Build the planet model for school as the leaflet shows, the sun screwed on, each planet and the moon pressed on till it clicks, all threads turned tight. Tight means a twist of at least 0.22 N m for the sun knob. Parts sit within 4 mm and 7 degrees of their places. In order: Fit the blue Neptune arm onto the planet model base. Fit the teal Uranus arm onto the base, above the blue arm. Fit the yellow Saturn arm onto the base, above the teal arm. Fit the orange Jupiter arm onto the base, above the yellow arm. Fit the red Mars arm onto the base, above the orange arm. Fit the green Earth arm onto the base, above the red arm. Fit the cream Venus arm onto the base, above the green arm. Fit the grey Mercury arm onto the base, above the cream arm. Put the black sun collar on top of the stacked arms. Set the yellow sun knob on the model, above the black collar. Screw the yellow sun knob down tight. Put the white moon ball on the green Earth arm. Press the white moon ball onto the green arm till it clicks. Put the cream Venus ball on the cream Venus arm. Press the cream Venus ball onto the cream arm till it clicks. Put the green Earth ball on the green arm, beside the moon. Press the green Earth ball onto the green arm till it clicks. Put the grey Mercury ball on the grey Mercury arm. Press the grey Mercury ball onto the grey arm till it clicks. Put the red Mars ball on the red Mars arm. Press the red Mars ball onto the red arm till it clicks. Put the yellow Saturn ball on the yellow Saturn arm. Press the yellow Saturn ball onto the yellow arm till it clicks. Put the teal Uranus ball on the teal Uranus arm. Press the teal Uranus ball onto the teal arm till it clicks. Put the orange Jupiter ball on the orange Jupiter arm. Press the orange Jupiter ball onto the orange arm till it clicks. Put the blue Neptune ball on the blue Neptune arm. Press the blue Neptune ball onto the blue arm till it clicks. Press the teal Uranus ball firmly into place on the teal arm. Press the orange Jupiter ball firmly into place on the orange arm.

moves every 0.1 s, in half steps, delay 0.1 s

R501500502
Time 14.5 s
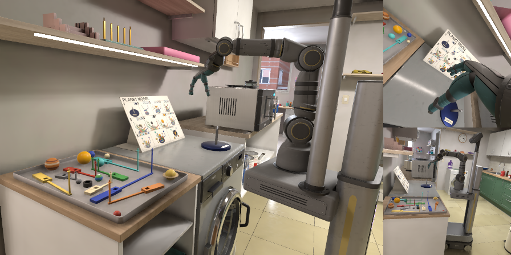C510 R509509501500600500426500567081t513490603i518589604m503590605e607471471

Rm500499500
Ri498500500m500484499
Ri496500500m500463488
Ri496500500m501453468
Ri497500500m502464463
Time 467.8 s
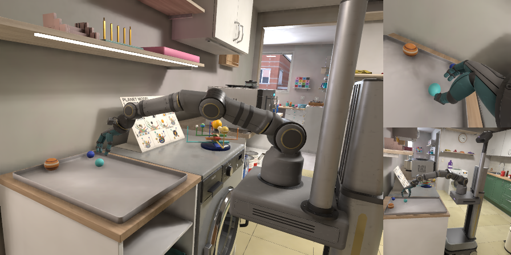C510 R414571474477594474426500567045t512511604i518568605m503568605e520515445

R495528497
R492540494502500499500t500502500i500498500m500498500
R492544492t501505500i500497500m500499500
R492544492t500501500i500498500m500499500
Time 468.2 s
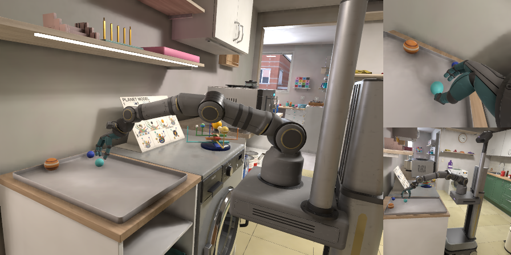C510 R413576473477594475426500567042t513512604i518567605m504567605e518519445

R494534493
R495524495t500499500
hold
hold
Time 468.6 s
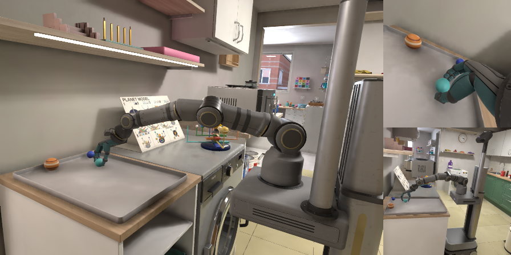C510 R412581471477594475426500567041t513512604i518566605m504567605e517522445

hold
Rt500503500i500497500m500497500
Rt500505500i500495500m500495500
R502500501i500495500
Rt500504500i500495500m500495500
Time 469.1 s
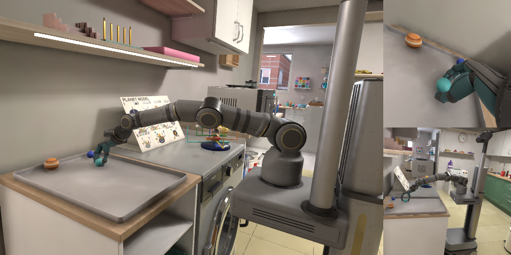C510 R412581471477594475426500567035t513515604i518563605m504564605e517522445

Rt500504500i500495500m500495500
Rt500504500i500495500m500495500
Rt500499500i499500500m500495500
Ri500501500m500495500
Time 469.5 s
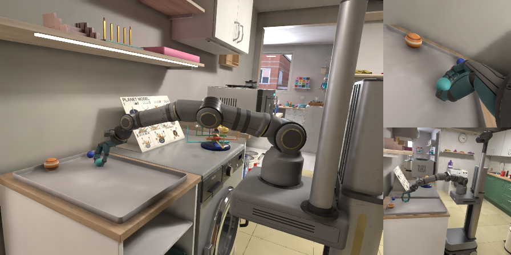C510 R412581471477594475426500567029t513518605i518559606m504558605e517522445

Rt500503499i500496499m500500499
Rt501510499i500493499
Rt501511498m500501499
Rm500499500
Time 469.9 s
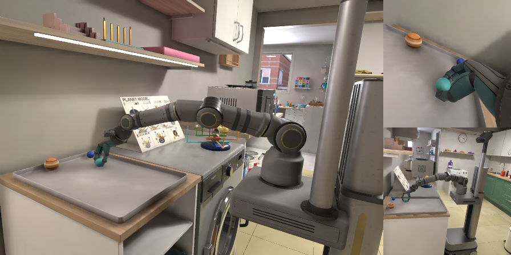C510 R412581471477594475426500567027t513518604i518559606m504558604e517522445

Ri500493498m500498500
Rt500507499i499492498
hold
Rt501508498
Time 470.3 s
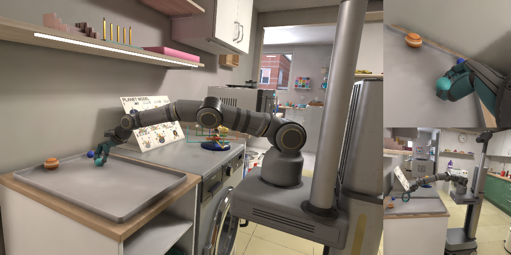C510 R412581471477594475426500567027t512519604i518559606m503557605e517522445

Rt501509498
hold
hold
R501488502t501510498i500492498m500498499
R501474502
